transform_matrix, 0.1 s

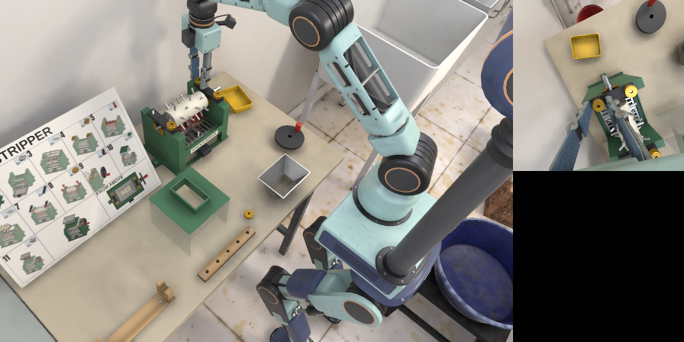R 634 24 947, 0 0 -100, -99 15 0, 34. Base. Camera -7 683 1749, 31 -52 -80, -75 -64 13
matrix: -0.151 -0.989 0.002 0.634 -0.989 0.151 0.004 0.024 -0.005 -0.002 -1.000 0.947; gripper: 0.034
base: 0.000 0.000 0.000

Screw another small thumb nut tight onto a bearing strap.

matrix: 0.322 -0.947 0.000 0.634 -0.947 -0.322 0.005 0.024 -0.005 -0.002 -1.000 0.948
